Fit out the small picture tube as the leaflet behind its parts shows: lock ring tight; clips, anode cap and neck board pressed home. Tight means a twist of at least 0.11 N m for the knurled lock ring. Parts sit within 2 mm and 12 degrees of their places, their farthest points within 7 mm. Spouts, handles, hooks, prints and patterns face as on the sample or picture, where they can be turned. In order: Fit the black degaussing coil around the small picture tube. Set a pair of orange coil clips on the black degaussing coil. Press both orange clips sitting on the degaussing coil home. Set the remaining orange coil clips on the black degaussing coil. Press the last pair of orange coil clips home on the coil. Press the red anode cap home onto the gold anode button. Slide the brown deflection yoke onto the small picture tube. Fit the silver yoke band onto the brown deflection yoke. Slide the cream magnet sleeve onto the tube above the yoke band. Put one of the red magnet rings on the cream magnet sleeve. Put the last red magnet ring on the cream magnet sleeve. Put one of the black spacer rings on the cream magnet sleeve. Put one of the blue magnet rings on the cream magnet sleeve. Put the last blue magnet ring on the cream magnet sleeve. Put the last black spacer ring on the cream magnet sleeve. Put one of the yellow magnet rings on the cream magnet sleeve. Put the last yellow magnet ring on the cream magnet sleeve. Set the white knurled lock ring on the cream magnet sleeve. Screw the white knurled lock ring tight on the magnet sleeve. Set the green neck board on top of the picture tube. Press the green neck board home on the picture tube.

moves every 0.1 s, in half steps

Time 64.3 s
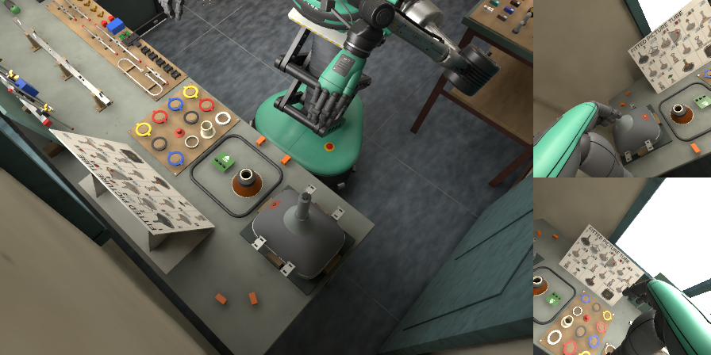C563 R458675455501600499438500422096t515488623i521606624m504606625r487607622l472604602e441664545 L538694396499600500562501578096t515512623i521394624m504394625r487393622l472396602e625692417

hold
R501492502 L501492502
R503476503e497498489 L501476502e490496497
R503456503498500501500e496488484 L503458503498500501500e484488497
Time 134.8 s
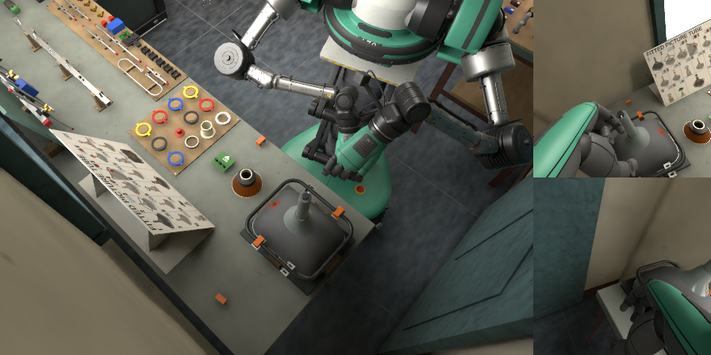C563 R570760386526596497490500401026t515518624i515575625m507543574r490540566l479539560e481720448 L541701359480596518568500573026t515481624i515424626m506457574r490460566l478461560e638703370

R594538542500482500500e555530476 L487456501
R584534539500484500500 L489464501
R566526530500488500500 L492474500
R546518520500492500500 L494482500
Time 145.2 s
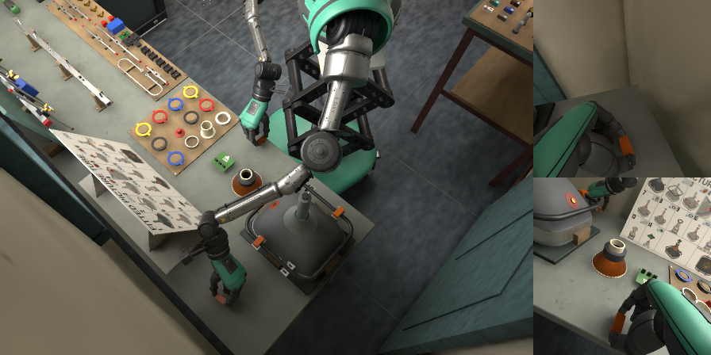C563 R497784426519597482432500427015t515526625i515567625m507543574r490540566l479539559e489728537 L471782300471587461420500559015t515475625i515433626m506457574r490460566l479461560e535711371

Ri501490497m500500497r500500497 Lt501488496i502513496
Rt501512497i501489497m500500497r500500497l501500497 L499496502t501487497m500500497r500500497l501500497
R500498500m500500497r500500497 L498484506i501512497m500500497r500500497l501500497
R500496500m500500497r500500497l500500498 L499470512m500500497
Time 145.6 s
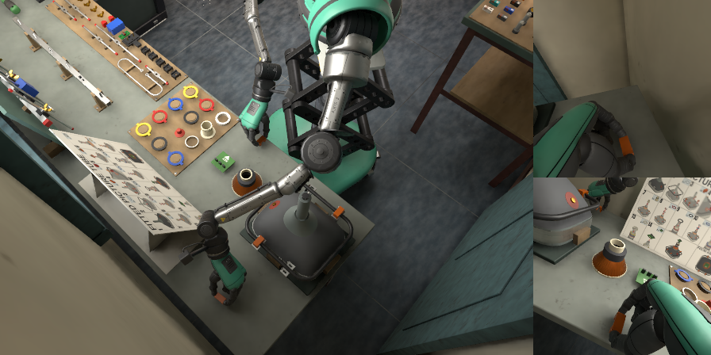C563 R497784426519597483432500427013t515527624i515567625m507543570r490540562l480539556e489728537 L471781300471587461420500560014t515474624i516434625m506457570r490460562l479461556e535710370

R500492500m500500497r500500497l500500498 L495462538m500500497r500500497l500500498
R500492500 L490456564m500500497r500500497l500500498
R499492502m500500497r500501497l500501498 L486450583e521472483
R499492502 L483444593m500500497r500499498l500499498e515472485
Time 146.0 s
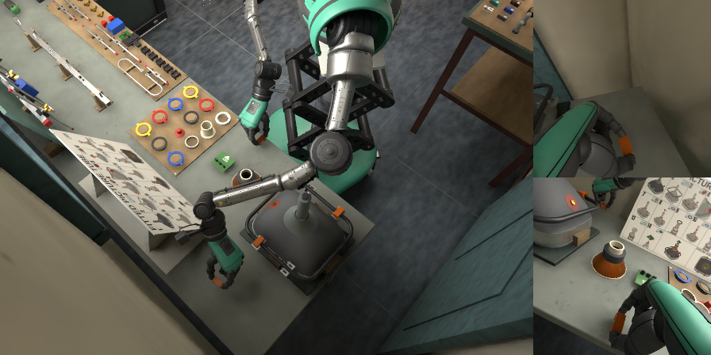C563 R497782426519597483432500427013t515527624i515567625m507543566r491540559l479540553e489728537 L469772311471587461420500560014t515474624i515434626m507456566r491460558l479461553e540706367

R499490502498502499500 L482444599e507478490
R499488502m500501498r499501499l500501499 L481444601502502501500
R501488504500502500500 L477446602502506501500m500499498r499499499l500499499
R498486506500504500500 L472448602502512501500
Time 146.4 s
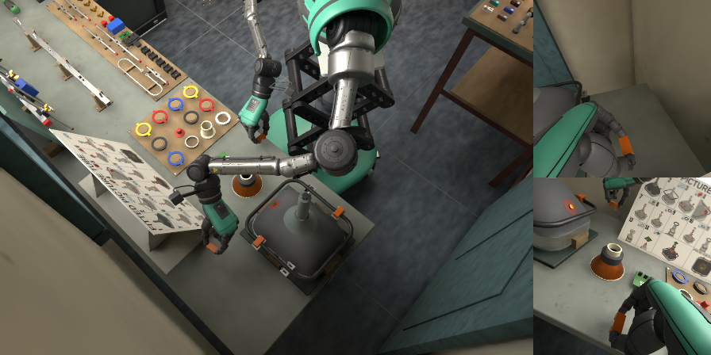C563 R497780426519596482431500428014t515527624i515567625m507544564r490541557l479541552e489728537 L465761332470587461421500561014t515474624i515434626m507456564r490459557l479460552e542702366

R498486508500506500500m500501499r500501499l500501499 L469454601500518500500
R498486508500506500500 L467456601500522500500m500499500r500499499l500499499
R497486510500506500500e494494505 L462460602501526498500
R495486511500508500500 L458460600502530501500
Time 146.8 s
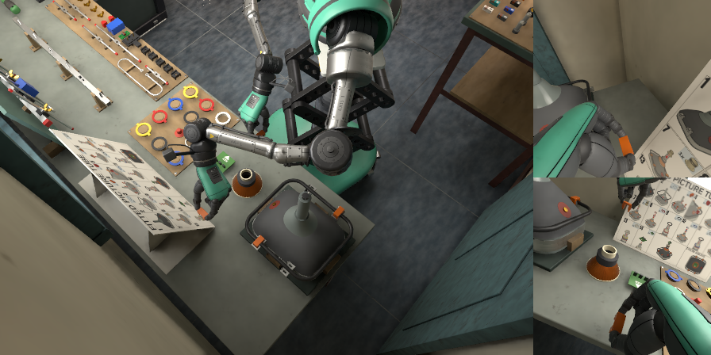C563 R497777428518596481428500431014t515527624i515567625m507545563r490542556l478542551e488727539 L459751353465587466431500572015t515474624i515434626m507455563r490458556l478458551e539704367

R497484512500508500500 L457464600502534501500
R497484512500508500500 L457466600500534500500
R496486513500508500500 L455468597500536500500e464514517
R494488515502508501500 L456470595500538500500e462510516
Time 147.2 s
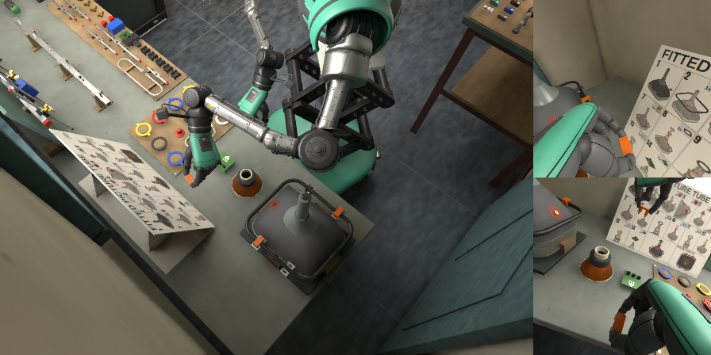C563 R496774430517596480424500435014t515527624i515567625m507545563r490542556l478542551e488727541 L450745374458588476450500587015t515474624i515434626m507455563r490458556l478458551e532708370

R494490515502508501500 L455472591499540502500
R494490515500508500500 L455476589502540501500
R493490517500508500500 L455476583502540501500
R493492517500508500500 L456476579500538500500
